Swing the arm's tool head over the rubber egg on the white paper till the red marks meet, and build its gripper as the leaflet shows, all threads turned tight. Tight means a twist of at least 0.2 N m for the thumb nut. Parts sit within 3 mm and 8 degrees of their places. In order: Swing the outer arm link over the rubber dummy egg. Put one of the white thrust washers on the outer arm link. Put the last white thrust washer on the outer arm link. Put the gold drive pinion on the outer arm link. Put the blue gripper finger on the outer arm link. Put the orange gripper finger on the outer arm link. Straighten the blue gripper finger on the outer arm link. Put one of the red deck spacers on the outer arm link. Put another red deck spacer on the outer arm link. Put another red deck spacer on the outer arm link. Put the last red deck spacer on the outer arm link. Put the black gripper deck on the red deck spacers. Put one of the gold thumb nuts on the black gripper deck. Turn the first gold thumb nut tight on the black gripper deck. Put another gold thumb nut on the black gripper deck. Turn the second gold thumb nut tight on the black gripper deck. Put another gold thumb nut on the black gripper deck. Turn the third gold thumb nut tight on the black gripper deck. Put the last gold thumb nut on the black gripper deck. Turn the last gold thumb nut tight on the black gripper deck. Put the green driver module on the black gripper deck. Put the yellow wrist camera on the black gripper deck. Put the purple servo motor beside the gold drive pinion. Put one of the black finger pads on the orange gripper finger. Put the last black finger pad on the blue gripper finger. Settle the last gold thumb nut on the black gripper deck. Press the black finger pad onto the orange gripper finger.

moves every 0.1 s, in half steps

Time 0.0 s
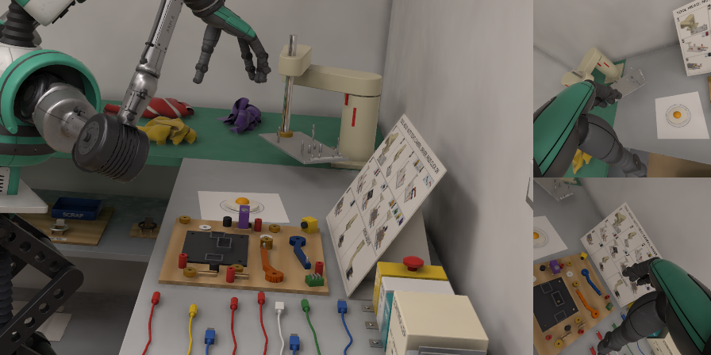C518 R492581645500600500585500553096t515488623i521606624m504606625r487607622l472604602e448605596 L470568736500600499416500446096t515512623i521394624m504394625r487393622l472396602e398557782

hold
B500498496
B502494487
B503489474
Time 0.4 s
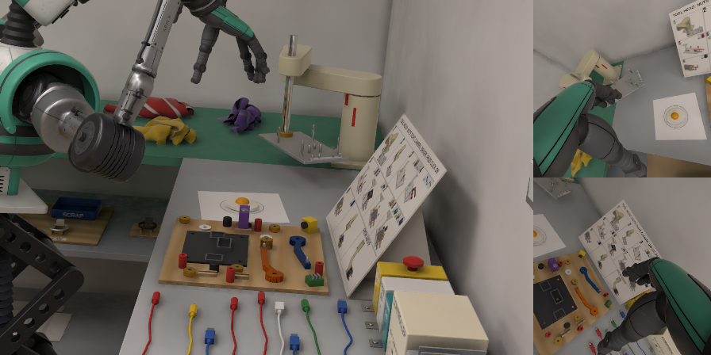C518 R491581641500600500586500551096t515488623i521606624m504606625r487607622l472604602e447605594 L472568733500600499414500448096t515512623i521394624m504394625r487393622l472396602e400557781

R504502495 B504483460
B505478449
B507473439
B507470431
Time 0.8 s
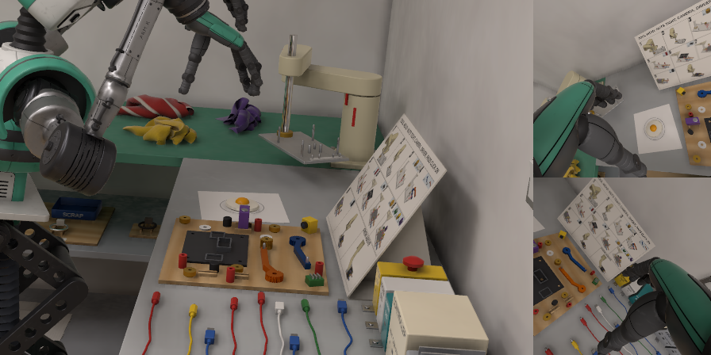C518 R488581615500600500593500537096t515488623i521606624m504606625r487607622l472604602e438605577 L484568709500600499407500463096t515512623i521394624m504394625r487393622l472396602e418557769

B507468426
B507467423
B507466422
B507467425
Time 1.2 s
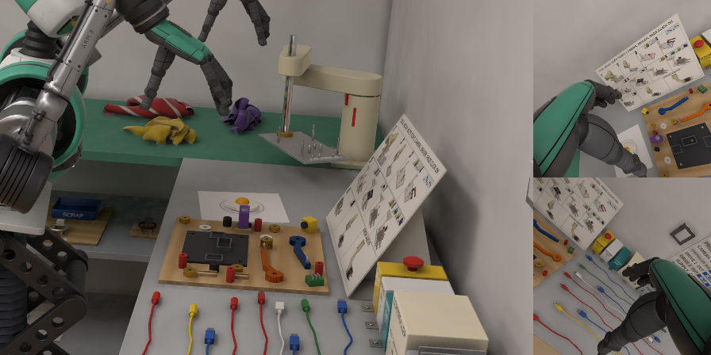C518 R476581579500600500599500515096t515488623i521606624m504606625r487607622l472604602e419605555 L493568672500600499401500484096t515512623i521394624m504394625r487393622l472396602e442557746

B507470430
B506473437
L498498506 B505477447
B505482459
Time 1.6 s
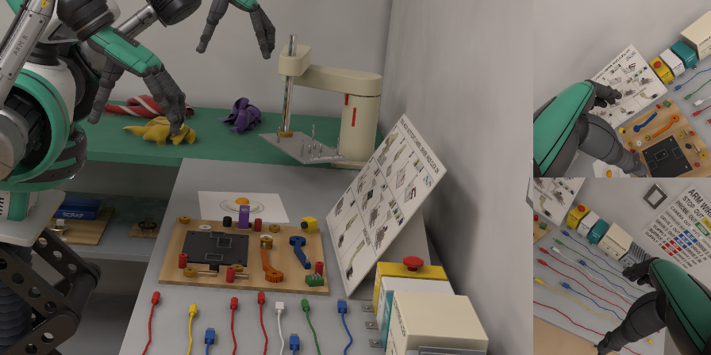C518 R461582554500600500600500498096t515488623i521606624m504606625r487607622l472604602e399605539 L494568642500600500400500502096t515512623i521394624m504394625r487393622l472396602e458557722

B504488471
B502494484
hold
hold
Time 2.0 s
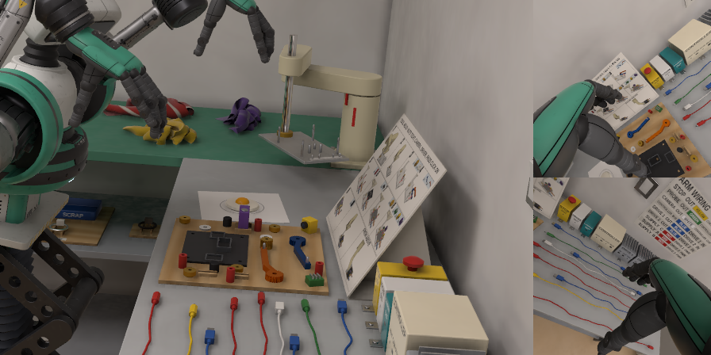C518 R457581549500600500600500494096t515488623i521606624m504606625r487607622l472604602e393605535 L493568636500600500400500506096t515512623i521394624m504394625r487393622l472396602e462557715

hold
hold
hold
hold
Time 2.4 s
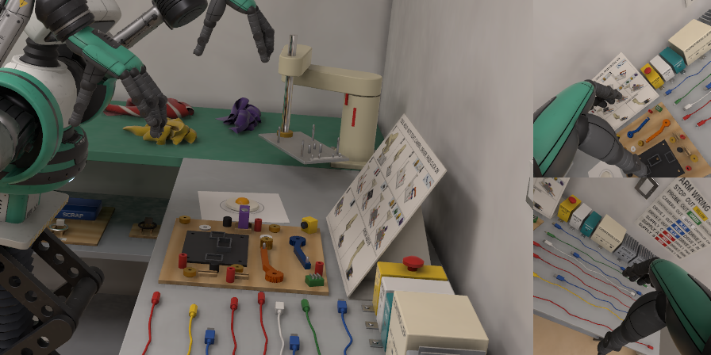C518 R457581549500600500600500494096t515488623i521606624m504606625r487607622l472604602e393605536 L493568636500600500400500506096t515512623i521394624m504394625r487393622l472396602e462557715

hold
R502498501 L499500507r500501500
R508498497 L499508526498492496500t500494501i500506501m500506500r500506500l500504502e492490530
R516500493 L501516551495484493500t500489501i500511501m500512500r500512500l500509504e481478562
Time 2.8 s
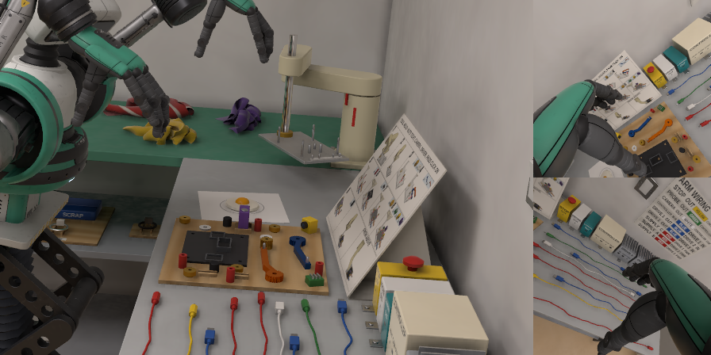C518 R459581549500600500600500494096t515488623i521606624m504606625r487607622l472604602e393604536 L493569640502600499400502502096t515509624i521398625m504397625r488397622l472398604e461556718

R522500493 L502524578492476491500t500489501i500512501m500512500r500512500e469472589
R521498494 L500530598491470489500t500488500i500512500m500512500r500512500e465480599
R521498494 L500534608492466488500t500488500i500511500m500512500r500512500l501505503e472498597
R521500491 L501536606492466488500t500488500i500511500m500512500r500512500l501510503e479514590
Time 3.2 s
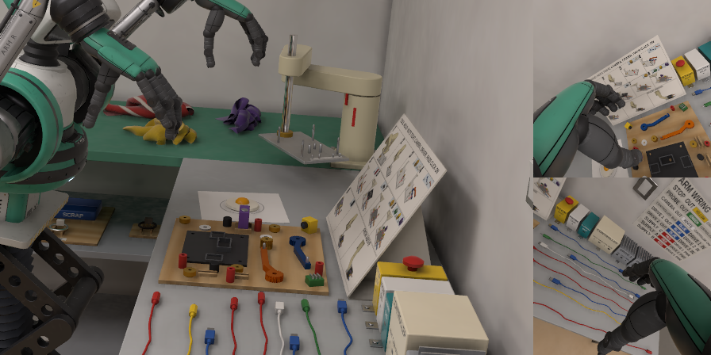C518 R463581547500600500600500494096t515488623i521606624m504606625r487607622l472604602e395602535 L494576660512599493403510480065t515494624i521414626m504413625r488413622l472406607e455553738

R522500490 L502534605493466489500t500487500i500511500m500512500r500512500l501513503
R523500491 L502534605493466489500t500495500i500502500m500501500r500505500
R523498491 L502534605493466486500t501485498i500507499m500503499r500504500l500507500
R521498491 L502534605493466486500t500499500i500503500m500503500r500502500l500503500
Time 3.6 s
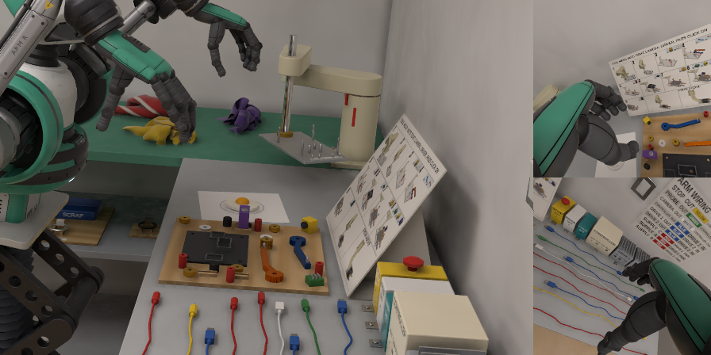C518 R468581545499600500600501494096t515488623i521606624m504606625r487607622l472604602e396601535 L495584682523597491412517456045t516481624i521422625m504419625r488421622l473419609e450558756

R521498491 L501534603492466488500t500496500i500505500m500503500l500503500
R521500491 L501534603492466488500t501486498i500510499m500507500e463540571
R522500490 L502534605495466488500t499502500i500499500m500501500e460542566
R522500490 L502532605495466488500i500497500e459548563
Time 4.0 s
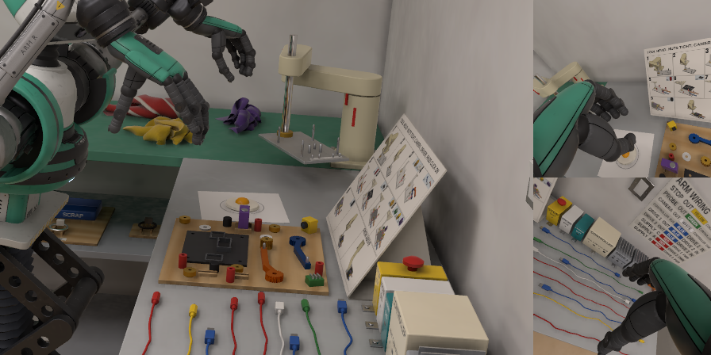C518 R473581543500600500600500494096t515488623i521606624m504606625r487607622l472604602e398599536 L495591704534594492427521435035t516476624i521427625m504425625r488423622l473421609e442567771

R522500493 L501534603492466488500t499510501
R522500493 L501534603492466488500
R521500491 L502536605492466488500
R521498491 L504536603493466486500
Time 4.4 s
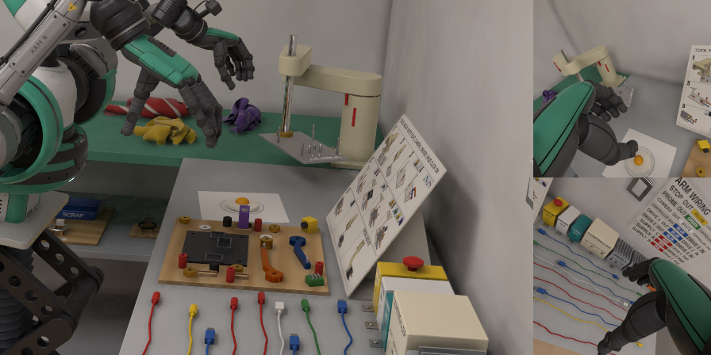C518 R477581541500600500600500494096t515488623i521606624m504606625r487607622l472604602e399597536 L496599727544590496447522418044t515483624i521423625m504423625r488423622l473421609e433581783

R522498493 L502534602493466486500
R521500491 L502534602492466488500
R512500495 L504534603492466488500
L502536602493466486500
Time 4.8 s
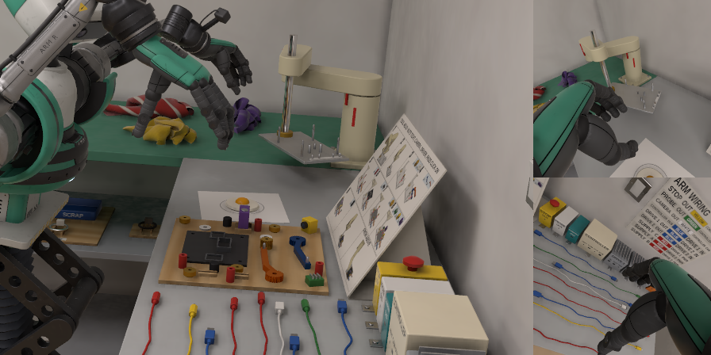C518 R481581540500600500600500494096t515488623i521606624m504606625r487607622l472604602e401595536 L497606749553585502471520406044t515483624i521423625m504423625r488423622l473421609e421596790

L502536602493466486500
L504534603493466486500
L504534603492464488500
L504536603492464488500e456542499
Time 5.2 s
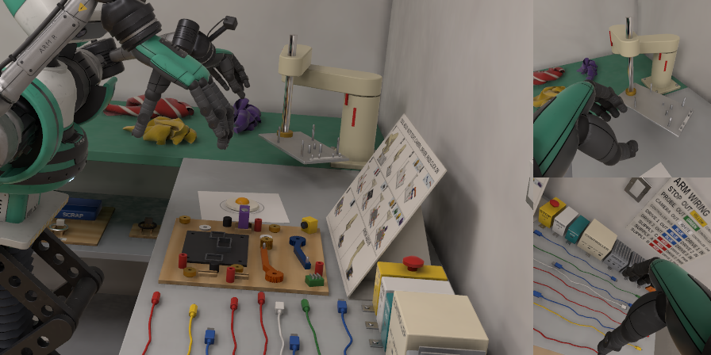C518 R481581540500600500600500494096t515488623i521606624m504606625r487607622l472604602e401595536 L497614771559580511497516401044t515483624i521423625m504423625r488423622l473421609e409607792

L504536603493466486500
L505534602493466486500
L505536602493466486500
L506534600492466485500
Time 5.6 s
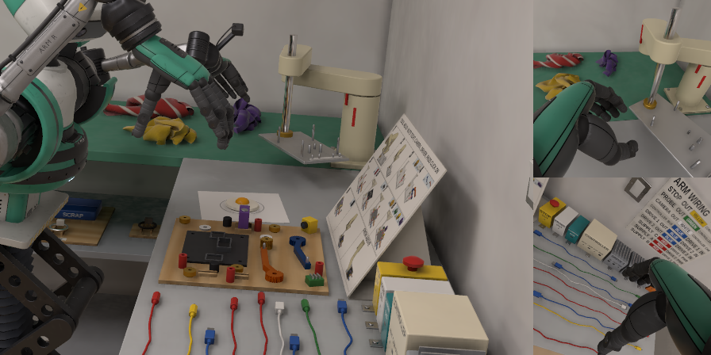C518 R481581540500600500600500494096t515488623i521606624m504606625r487607622l472604602e401595536 L498621793562575521522509403044t515483624i521423625m504423625r488423622l473421609e401613792

L509534594490466487500e497510497
L514532588492466488500
L523530583493472489500
L533532578497480492500
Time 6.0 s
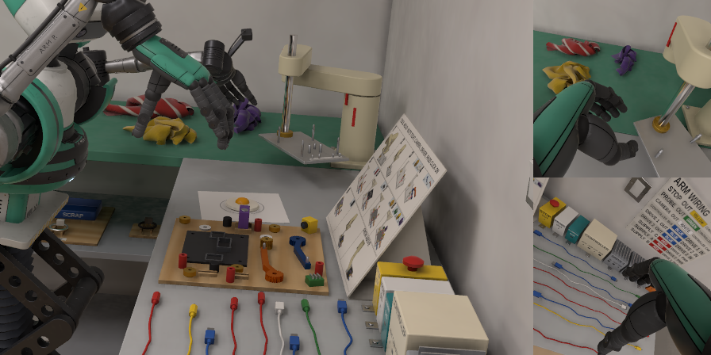C518 R481581540500600500600500494096t515488623i521606624m504606625r487607622l472604602e401595536 L502628812563571531543501410044t515483624i521423625m504423625r488423622l473421609e401614792

L552532568
L567532554
L562524538
L546516523
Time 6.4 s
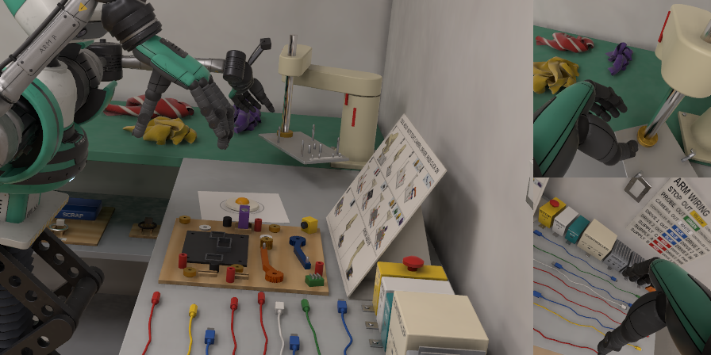C518 R481581540500600500600500494096t515488623i521606624m504606625r487607622l472604602e401595536 L513635823563571533546500411044t515483624i521423625m504423625r488423622l473421609e410608792

L525506511
hold
hold
L501498498
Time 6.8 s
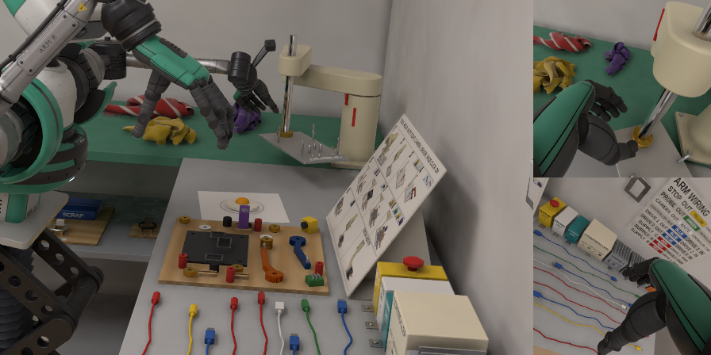C518 R481581540500600500600500494096t515488623i521606624m504606625r487607622l472604602e401595536 L515635824563571533546500411044t515483624i521423625m504423625r488423622l473421609e412606792

L504500501
L521502513
L539502523
L544506525
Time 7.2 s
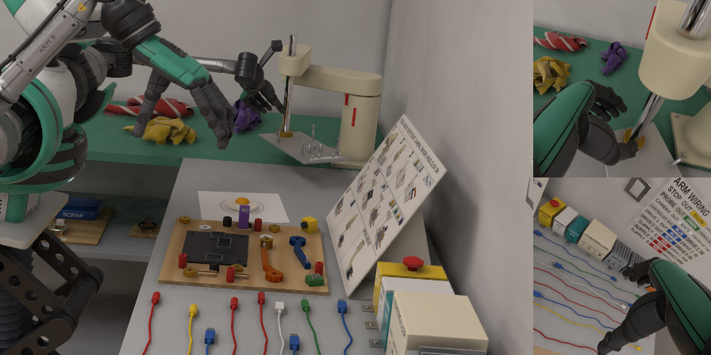C518 R481581540500600500600500494096t515488623i521606624m504606625r487607622l472604602e401595536 L521635827563571532546500411044t515483624i521423625m504423625r488423622l473421609e416604792

L543510524
L538512520
L531510516
L518508510
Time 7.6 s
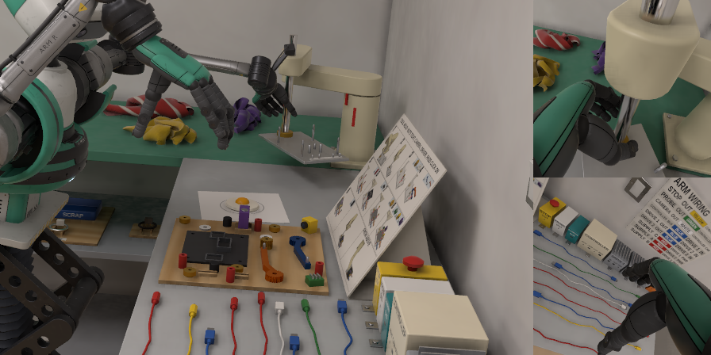C518 R481581540500600500600500494096t515488623i521606624m504606625r487607622l472604602e401595536 L528638831563571532546500411044t515483624i521423625m504423625r488423622l473421609e424601790

hold
hold
L498498499t500497500i500503500m500503500r500503500l500501500
Lt500495500i500505500m500505500r500505500l500504500
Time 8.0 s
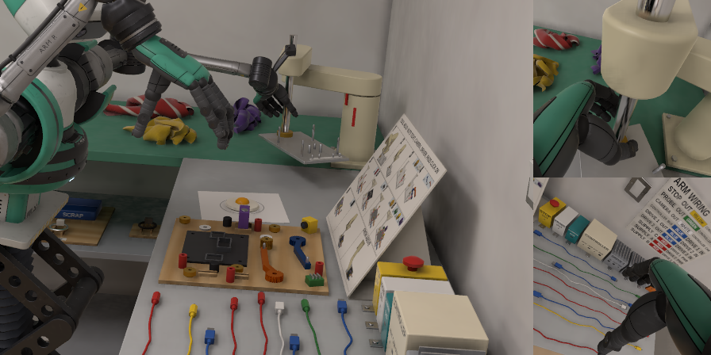C518 R481581540500600500600500494096t515488623i521606624m504606625r487607622l472604602e401595536 L528638831563571533546500411042t515482624i521425625m504425625r488424622l473422609e425601790

Lt500495500r500505500
Lt500496500i500505500m500505500r500505500l500504500
Lt500496500i500505500m500505500r500505500l500504500
Lm500505500r500505500l500504500
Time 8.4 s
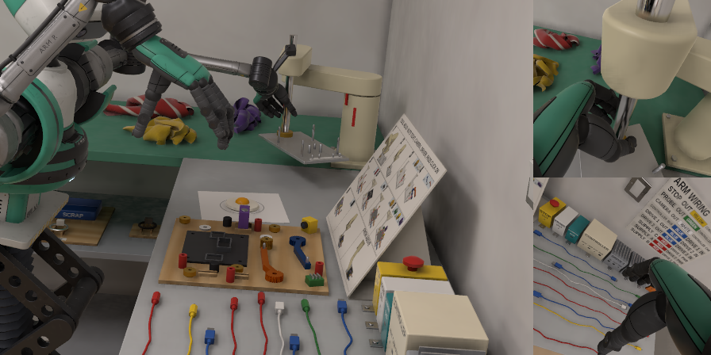C518 R481581540500600500600500494096t515488623i521606624m504606625r487607622l472604602e401595536 L528638831563571533546500411030t515476624i521431625m504431625r488431622l473427609e425601790

Lt500497500i500505500m500505500r500505500l500504500
Lt500496500i500505500m500505500r500505500l500505500
Lt500496500m500505500r500505500l500505500
Lt500496500i500505500m500501500r500505500l500505500
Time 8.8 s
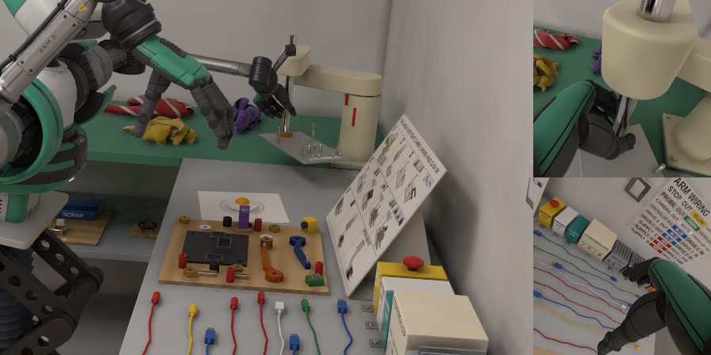C518 R481581540500600500600500494096t515488623i521606624m504606625r487607622l472604602e401595536 L528638831563571533546500411021t515472624i521436625m504435626r488437622l473433609e425601790

Lt500496500i500505500m500499500r500505500l500505500
Lt500496500i500505500r500505500l500506500
Lt500496500i500505500r500505500l500506500
Lt500496500i500505500r500503500l500506500
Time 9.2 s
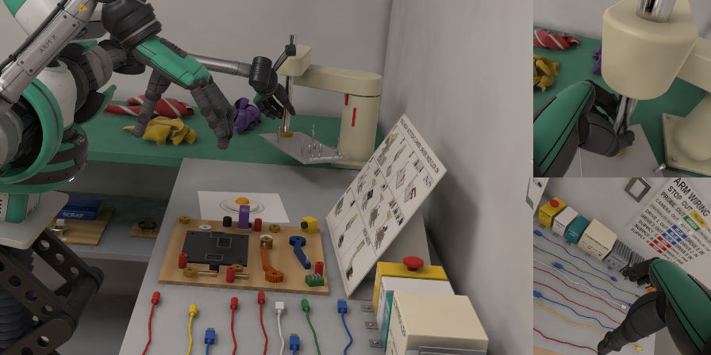C518 R481581540500600500600500494096t515488623i521606624m504606625r487607622l472604602e401595536 L528638831563571533546500411015t515468624i521441626m504434626r487441622l472440610e425601790

Lt500496500i500501500r500500499l500506500
Lt500495498i500503498m500502499r500502499l500501500
Lt501485494i499509496m500505498r500503499
Lt501481493i499512496m500506498
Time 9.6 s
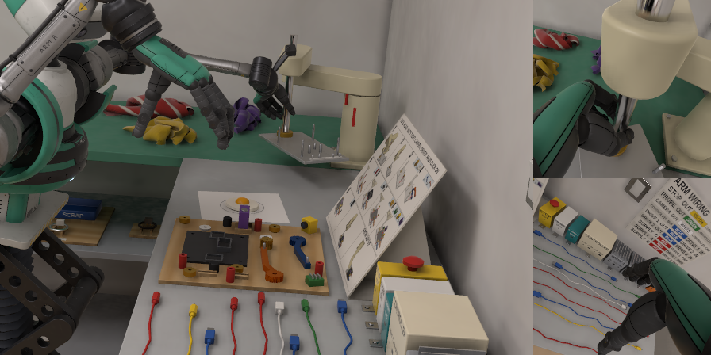C518 R481581540500600500600500494096t515488623i521606624m504606625r487607622l472604602e401595536 L529638831563571533546500411011t516465624i521443625m504435625r487441622l472442610e425601790

Li499510497r501504499
Lt501481493i499511496m500506498r501505498
Lt501478491i499512495r501506498
Lt502476490i499513495m500507498
hold
L500498497498498499500t501475490i500514495m501508498l500501500
L502498489
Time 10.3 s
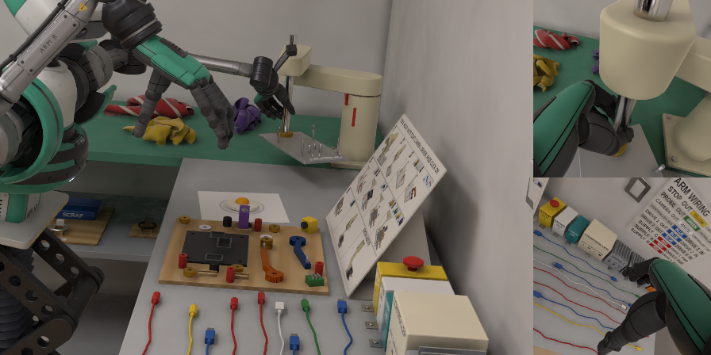C518 R481581540500600500600500494096t515488623i521606624m504606625r487607622l472604602e401595536 L529638831562571533547500411008t516464624i521445625m504436625r487441622l472442610e426601790

L506498481
L511498472
L513498466
L518498460e517486496
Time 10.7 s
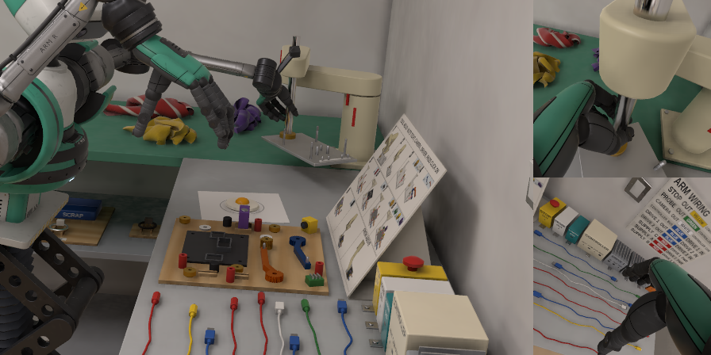C518 R481581541500600500600500494096t515488623i521606624m504606625r487607622l472604602e401595536 L531638826562571533547500412008t517463624i522445625m504436626r487441622l472443610e428600789

L521498457m500508496r501507497e522486493
L522498456t499477490e525486492
L525498456e526488488
L528496455
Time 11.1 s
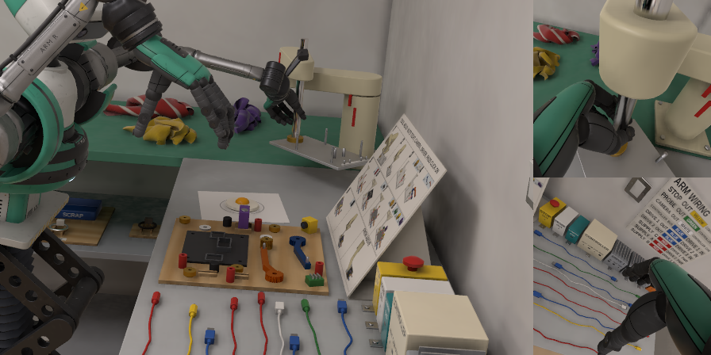C518 R481581541500600500600500494096t515488623i521606624m504606625r487607622l472604602e401595536 L536639818562571533547500412007t518463624i522446625m504437624r487442621l472443610e433597787

L529496457
L530496459t496477490i498511495m500507498r502506498
L528496461
L527496465
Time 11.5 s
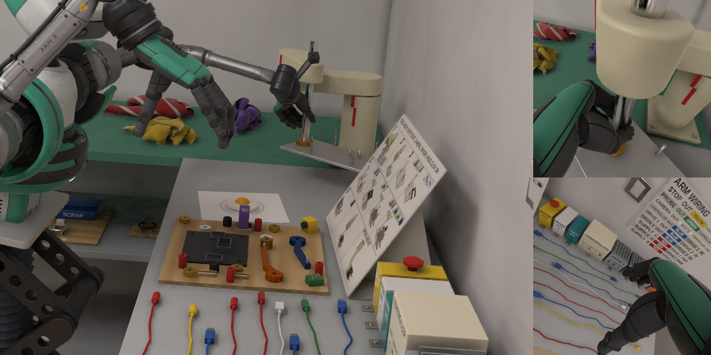C518 R481581541500600500600500494096t515488623i521606624m504606625r487607622l472604602e401595536 L542639812562571533547500412005t518462623i521447624m504437625r487441622l472443610e441595783

L525496468
L523496473
L518496476
L503496479t495479490
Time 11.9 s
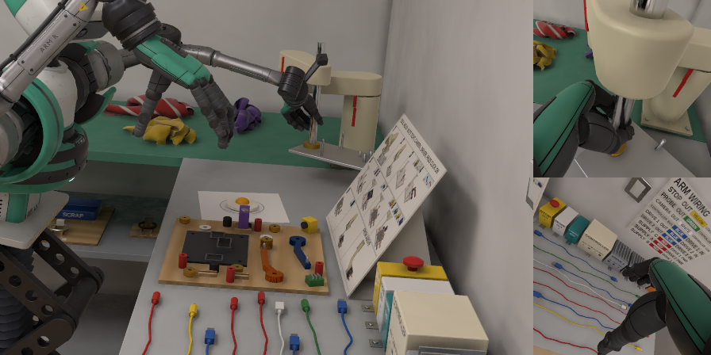C518 R481581541500600500600500494096t515488623i521606624m504606625r487607622l472604602e401595536 L547639807562571533547500412005t518462623i520447624m504437625r487441621l472443610e446594780

L486494483500502497500
L471494488
L464494487
L458496488t494479490i500509496m501507497r501507497
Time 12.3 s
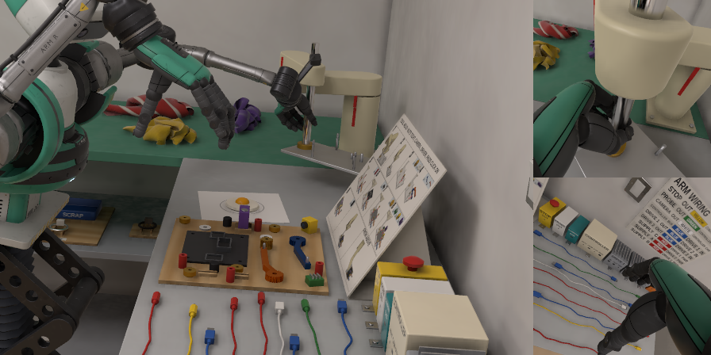C518 R481581540500600500600500493096t515488623i521606624m504606625r487607622l472604602e401595536 L541638805562571533546500411005t517462623i520448624m504437625r487440622l472443610e442594782

L455496488
L450496491
L447496494
L442496497t497480491i499507497
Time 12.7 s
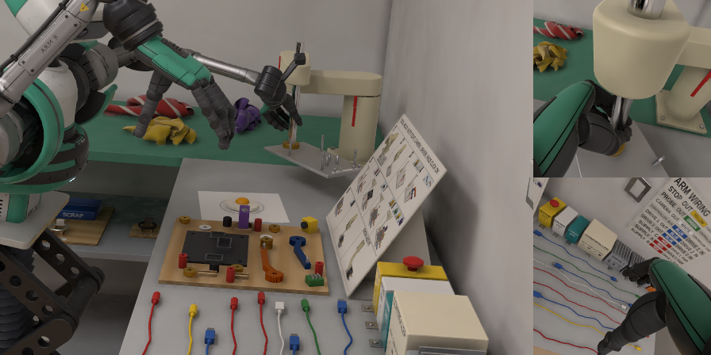C518 R481581540500600500600500494096t515488623i521606624m504606625r487607622l472604602e401595536 L532638804563571532546500411004t514461623i521449623m505437625r487438622l472443610e434597786

L441496502
L441496505
L441496507
L441496510t500480492i499506498m500508497r502512495l500501500
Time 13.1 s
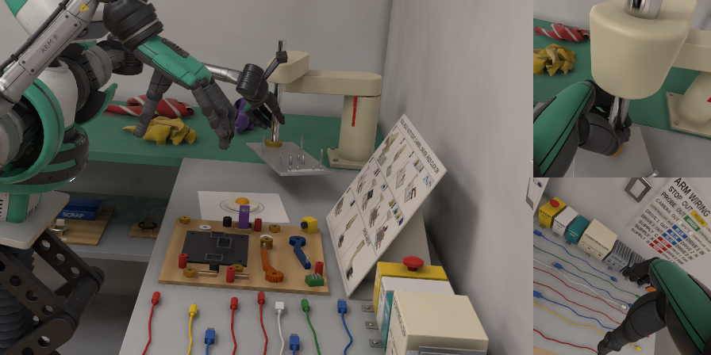C518 R481581541500600500600500494096t515488623i521606624m504606625r487607622l472604602e401595536 L521639806563571532546500411002t512460622i521449623m505438625r487436622l472443610e423601790

L444496513
L447496513
L450496515t502481492i499506498r501512495l500501500
L456496515
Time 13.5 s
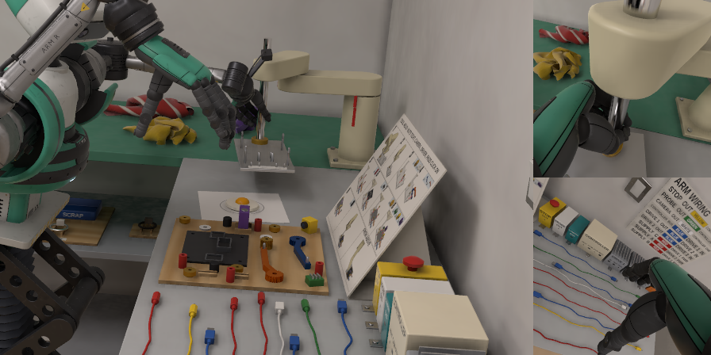C518 R482581541500600500600500494096t515488623i521606624m504606625r487607622l472604602e401595536 L513639810563571532545500411000t513460622i520450623m505439625r488436622l472444610e413606792

L459494515
L463494513
L465496510
Lt503481492i500507497m500506497l500501500
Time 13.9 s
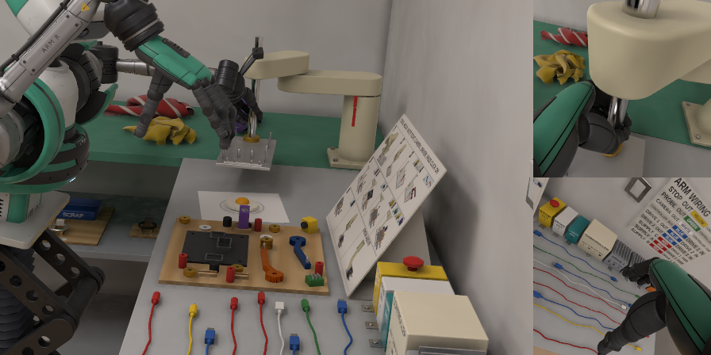C518 R482581541500600500600500494096t515488623i521606624m504606625r487607622l472604602e401595536 L508639813563571532545500411000t513459622i520450624m505440625r488436622l472444610e407609792

L484494497
hold
Li500507498
L497496497500500500500
hold
Lt503482493l501501500
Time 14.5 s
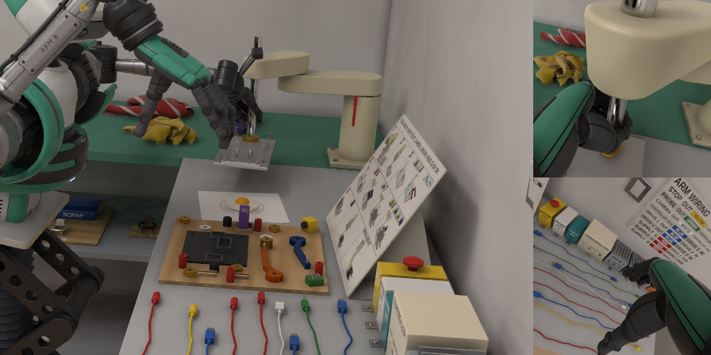C518 R481581540500600500600500494096t515488623i521606624m504606625r487607622l472604602e401595536 L508639814563571532545501411000t514458622i522450624m505441624r488437622l472445610e406609792

hold
L498498499500500500500
Li498508497m500506498
Lt504482492
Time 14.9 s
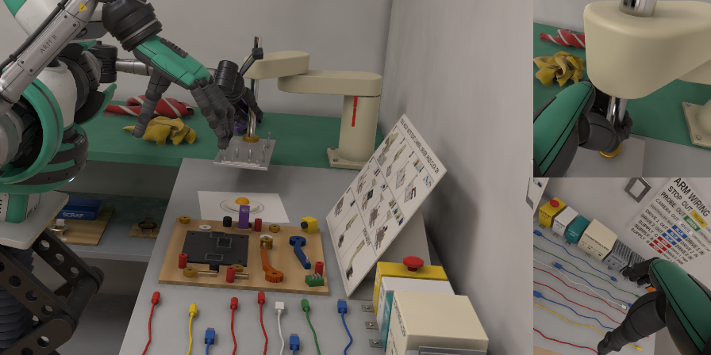C518 R481581540500600500600500494096t515488623i521606624m504606625r487607622l472604602e401595536 L508639814563571533545501411000t514458622i521450625m505442624r488437621l473446610e407609792

hold
L500498500500500500500t504481492i499509496l500501500
Li500510496
L498498499
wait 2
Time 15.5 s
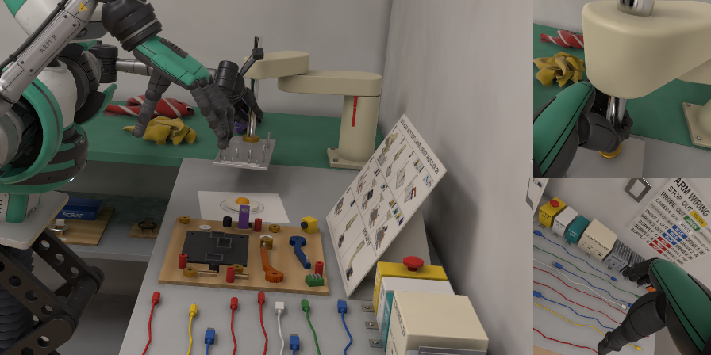C518 R481581540500600500600500494096t515488623i521606624m504606625r487607622l472604602e401595536 L508639814563571533545502411000t514459623i522449625m505443624r488437622l473447610e407609792

Lt502489496i499505498m500502499r500506498
Lt500499500i499500500m500501500r500501500
Lt500501500i500499500m500499500r500499500l500499500
Lt500501500i500498500m500498500r500498500l500498500
Lt500501500i500498500m500498500r500498500l500497500
Lt500502500i500497500m500497500r500498500l500496500
Lt500510500i500488500m500491500r500492500l499490500
Lt501517501i500486500m500486500r500489500l500484500
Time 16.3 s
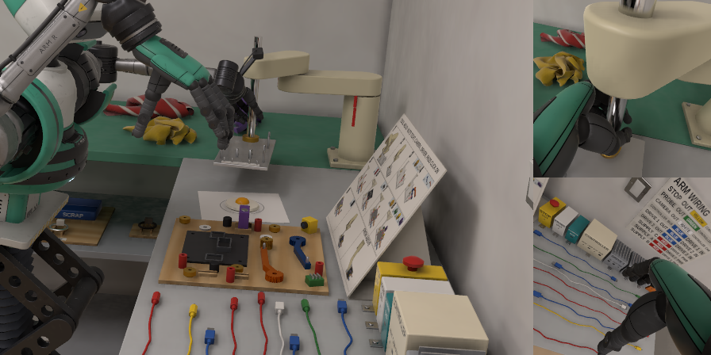C518 R481581540500600500600500494096t515488623i521606624m504606625r487607622l472604602e401595536 L508639814563571533545501411011t514465623i522442625m505436624r488430622l472439610e407609792

Lt501517501i500481500m500485500r500489500l500486500
L500500500t501512501m500492501r500493500l500490500
Lr500498500l500492500
Lr500501500
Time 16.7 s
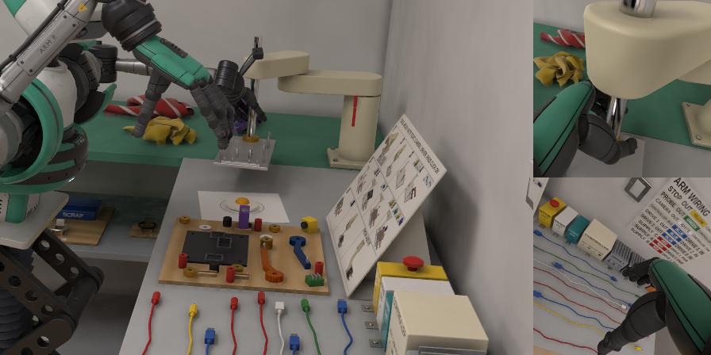C518 R481581540500600500600500494096t515488623i521606624m504606625r487607622l472604602e401595536 L508639814563571533545501411039t515480624i522426625m505425625r488422622l472425610e407609792

Lt500502500i499499500r500503500
Lt500501500m499501500
L491496495497498500500
L469486484496496502500
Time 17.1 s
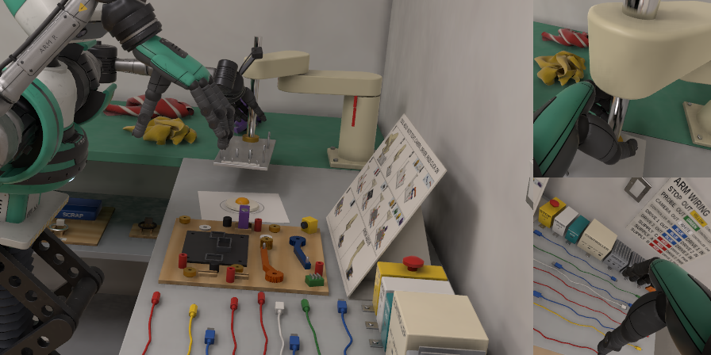C518 R481581540500600500600500494096t515488623i521606624m504606625r487607622l472604602e401595536 L507638813562571532546500411040t515481624i521426625m504426625r488425622l472423610e406609792

L456478478493496508500
L454478477491498513500
L462480480490500518500
L469482484490500521500
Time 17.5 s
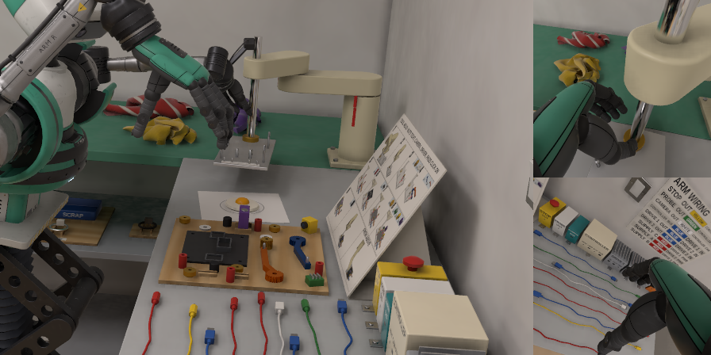C518 R481581540500600500600500494096t515488623i521606624m504606625r487607622l472604602e401595536 L497634808555579528547500411040t515481624i521426625m504426625r488425622l472423610e402611792

L478486489492500519500
L484490491493500515500
L490494494495500509500
hold
